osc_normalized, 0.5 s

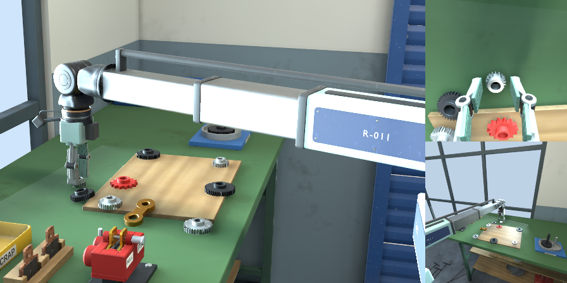R 876 -284 846, 1 0 -100, 0 -100 0, 42. Base. Camera 283 982 1350, 21 -93 -29, -97 -22 2

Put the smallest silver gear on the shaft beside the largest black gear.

[0.001, 0.000, 0.072, 0.000, 0.000, 0.000, 0.71, 0.000, 0.000, 0.000]
